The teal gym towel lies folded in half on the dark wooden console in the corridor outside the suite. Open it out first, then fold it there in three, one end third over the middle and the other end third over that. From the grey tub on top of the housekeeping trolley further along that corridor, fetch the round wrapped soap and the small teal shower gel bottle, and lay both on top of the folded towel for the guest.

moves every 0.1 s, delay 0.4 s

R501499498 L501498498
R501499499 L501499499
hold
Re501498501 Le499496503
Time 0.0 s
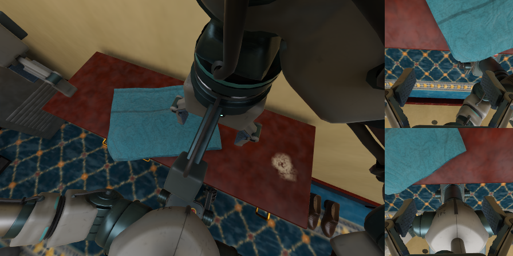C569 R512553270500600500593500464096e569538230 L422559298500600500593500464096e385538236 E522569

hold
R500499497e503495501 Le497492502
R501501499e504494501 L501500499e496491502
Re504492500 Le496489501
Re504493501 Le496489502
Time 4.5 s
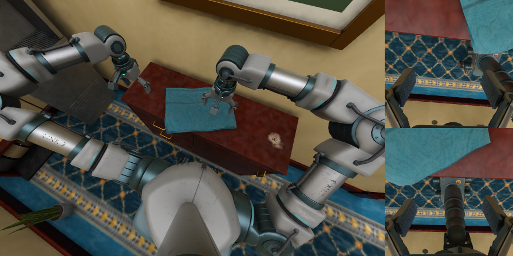C569 R528615318500600500593500463096e596560274 L438620347500600500593500464096e390556286 E522569

B503507508
B507520514
B509535522
B511548529
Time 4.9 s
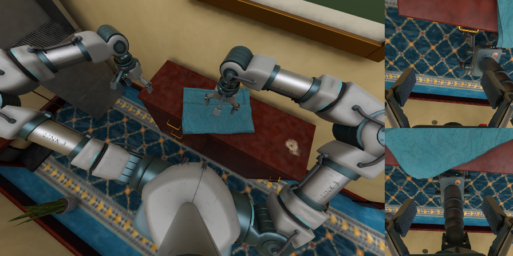C569 R534614317501600500593499463096e604560270 L445621345501600499593499464096e398554283 E522569

B514557534
B515561537
B515561539
B515559540
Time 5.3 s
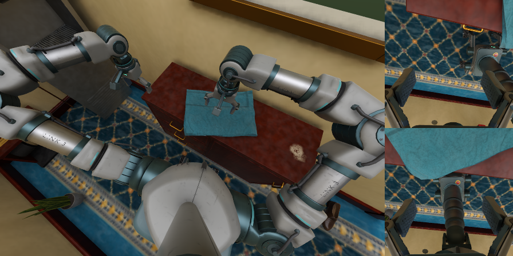C569 R528615319498600501593502463096e593561273 L439619347498600500593502464096e387555287 E522569

B515556539
B514552537
B512547533
B510540527
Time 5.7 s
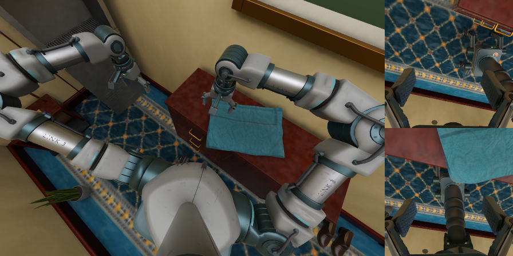C569 R529615318501600499593499463096e599560269 L440621346501600499593499464096e394556283 E522569

B508531520
B505520513
hold
hold
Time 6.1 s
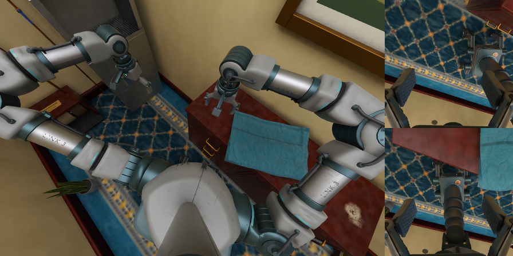C569 R531615317500600500593500463096e601560269 L442621345500600500593500464096e395555283 E522569

hold
hold
hold
hold
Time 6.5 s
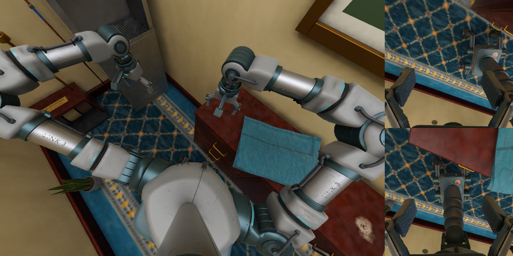C570 R533615316500600500593499463096e602560270 L444621345500600499593499464096e396554283 E522569

hold
hold
hold
hold
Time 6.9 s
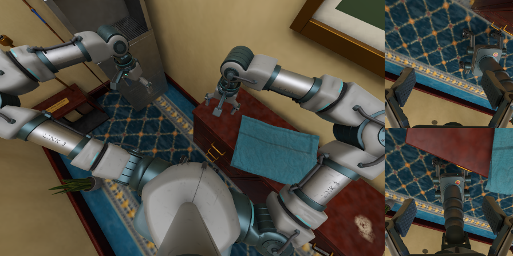C569 R531615318499600500593501463096e597561272 L441620346499600500593501464096e391554285 E522569

R502499498 L502498498 B500500500 E498500
E481500
E452499
E418498
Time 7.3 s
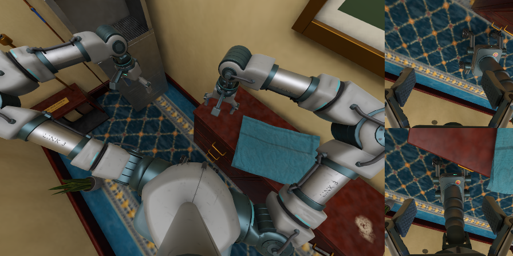C569 R531615318500600500593500463096e597560272 L441620346500600500593500464096e392555284 E522569

E394498
E387498
E400498
E430498
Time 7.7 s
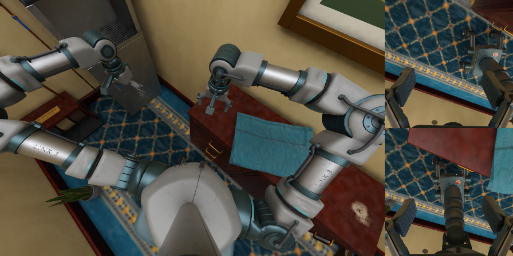C569 R521615320500600500597500474096e592560283 L429620338500600500597500475096e386555271 E515569

hold
hold
hold
hold
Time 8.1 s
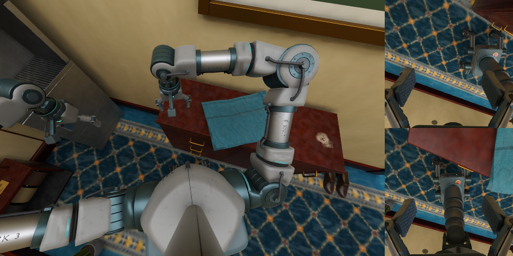C569 R481615319500600500598500520096e562561317 L391621294500600500598500521096e383555215 E489568

hold
hold
R505499500500500500477
R523505506
R542511513
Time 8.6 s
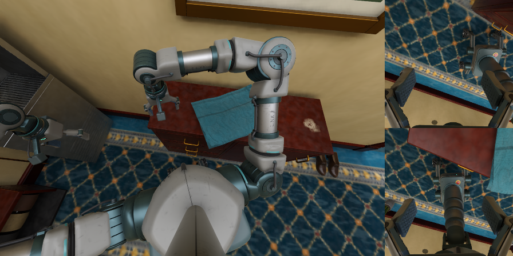C568 R474615316500600500596500529096e554561322 L387621284500600500596500529096e385555204 E484568

R551514516500499500500e546512505
R552514516e546513502
R551513515e546515500
R550514515500499500500e545517497
R550514515e544519494
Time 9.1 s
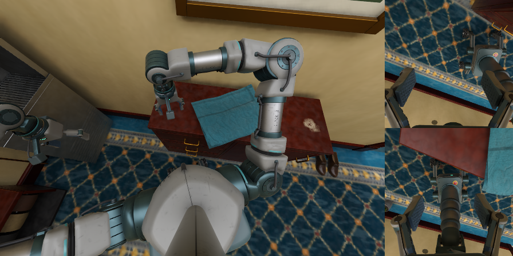C568 R486619321500600500596500529073e570564324 L387621284500600500596500529096e386555204 E484568

R550514516e543521492
R550514516e541521489
R550514516500499499500e540521486
R551514516
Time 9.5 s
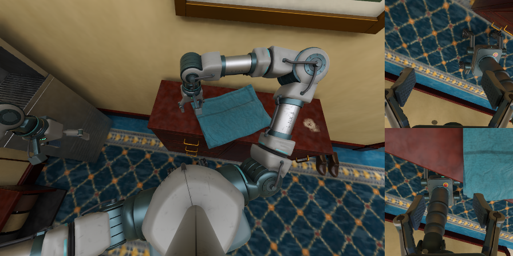C568 R505625327499600500595501530073e585570324 L386621284500600500596500529096e385555204 E484568

R551514516
R551514516
R550514516500499499500
R550514516e526519478
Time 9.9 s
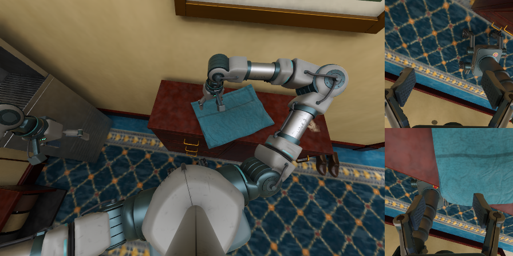C568 R526632334499600500595501531073e605579318 L386621283500600500596500529096e384555204 E484568

R550514516
R550513516501499499500
R550514516
R550514516
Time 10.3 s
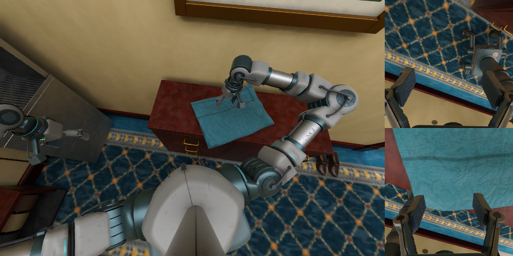C568 R548639342499600499595501532073e621591309 L386621283500600500596500529096e384555204 E484568

R550513516
R550513517501499499500
R547513516
R529507509
